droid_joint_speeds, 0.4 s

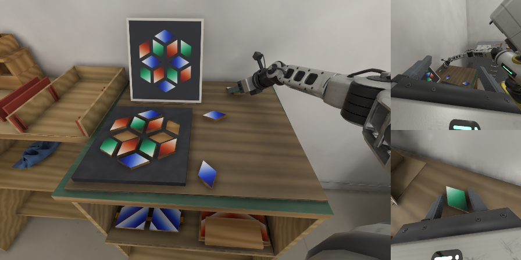R joints 69 54 -82 46 -61 28 -40, 664 -480 32, 77 14 -62, 18 -98 0, 57. L joints 75 42 -13 88 -47 86 -47, 403 184 503, -3 -100 -7, -93 5 -37, 110. Torso joints 412. Base. Head -25 43. Camera 115 -35 430, 66 -31 -68, -42 -91 0

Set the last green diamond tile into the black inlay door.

[-0.01, -0.01, 0.01, -0.01, 0.01, 0.00, -0.02, 0.71, 0.00, 0.00, 0.00, 0.00, 0.00, 0.00, 0.00, 0.00, 0.000, 0.000, 0.000, 0.000, 0.00, 0.00]
